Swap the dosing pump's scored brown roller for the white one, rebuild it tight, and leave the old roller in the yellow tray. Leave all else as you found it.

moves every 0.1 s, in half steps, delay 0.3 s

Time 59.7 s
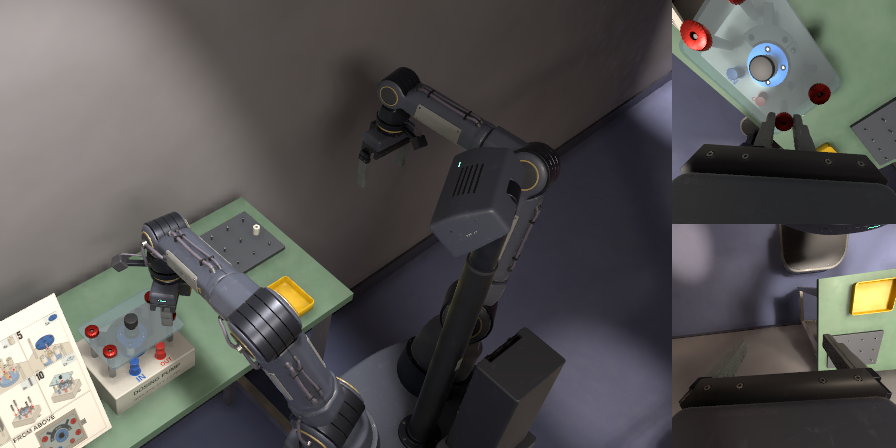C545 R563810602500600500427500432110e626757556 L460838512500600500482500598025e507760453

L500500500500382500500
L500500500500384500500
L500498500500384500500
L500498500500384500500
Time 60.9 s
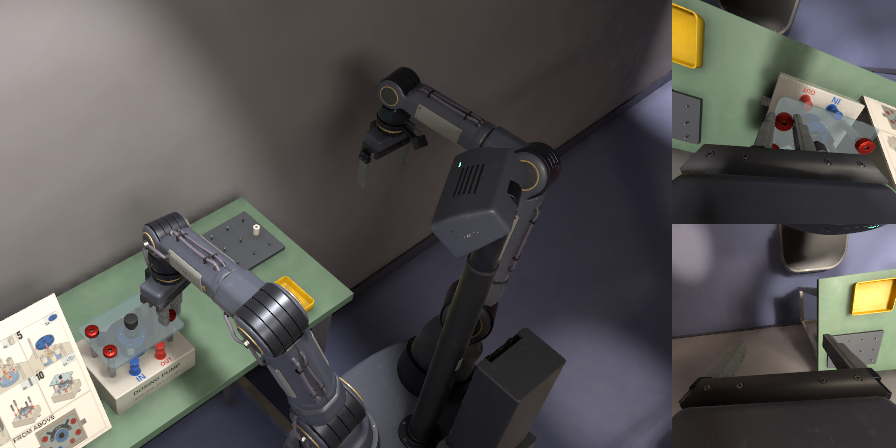C545 R563810602500600500427500432110e626757556 L460838512500600500468500405025e509759454

L497500499500384500500
L497500499500386500500
L497500499500382500500
L497500499498384501500
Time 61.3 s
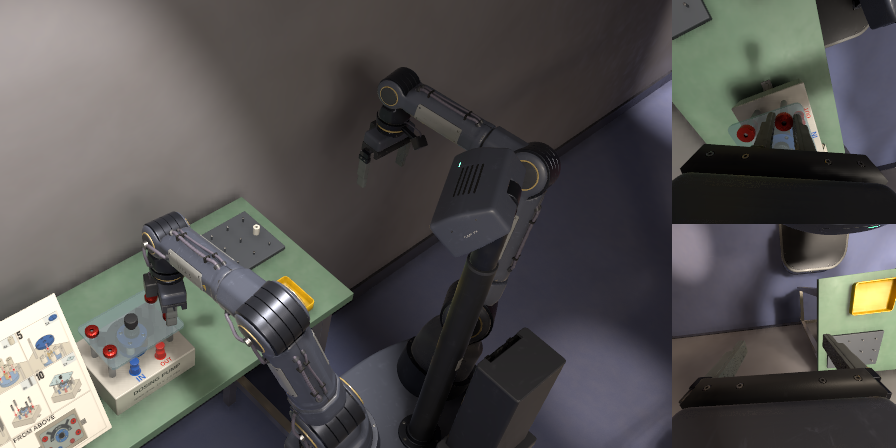C545 R563810602500600500427500432110e626757556 L460838513500600500552500415025e510759455

L499500498498384501500
L499500498500394500500
L499500498500432500500
L499500498500476500500
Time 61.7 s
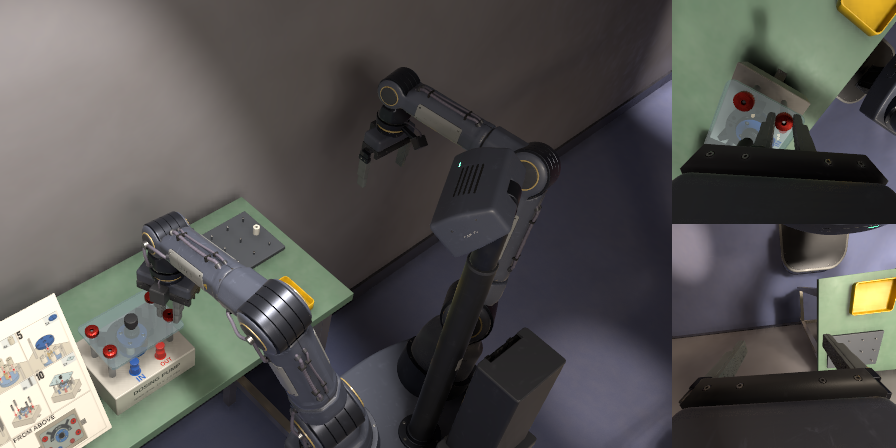C545 R563810602500600500427500432110e626757556 L460838513500600500599500486025e510759456

hold
hold
L499500498500502500510
L499500498500502500508
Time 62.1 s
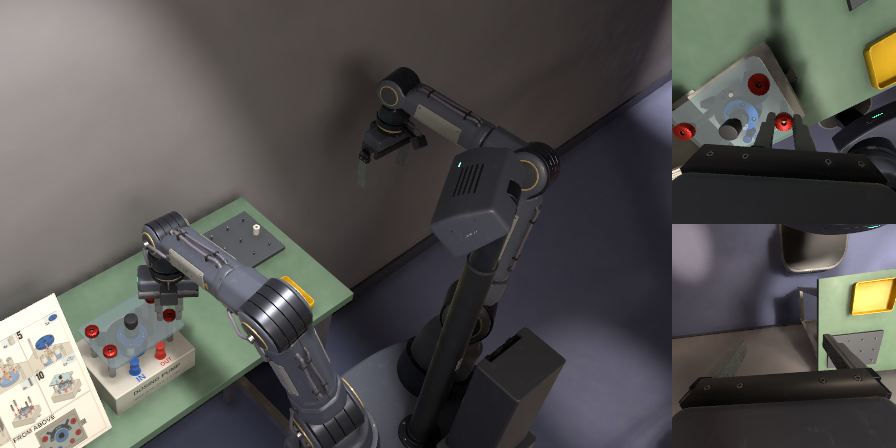C545 R563810602500600500427500432110e626757556 L460838513500600500599500517025e510759456

hold
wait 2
L501498497500500500500
L501498497500508500500
L502498499500548500500
